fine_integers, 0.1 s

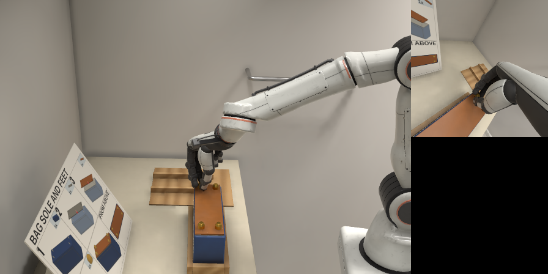R 597 -84 140, 2 0 -100, 62 -79 1, 5, tips 20 54 176, 34 78 178, 8 82 177, -14 57 89, -30 56 81. Base. Camera 432 1058 862, 12 -89 -45, -99 -16 4
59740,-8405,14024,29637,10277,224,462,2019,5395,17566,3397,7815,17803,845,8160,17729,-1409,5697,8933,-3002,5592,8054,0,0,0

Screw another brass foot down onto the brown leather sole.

59920,-8526,13769,31077,4023,194,0,2377,7905,16586,3078,6470,17270,797,6999,17248,-1409,5797,8533,-2909,5671,7735,-18,-7,-2
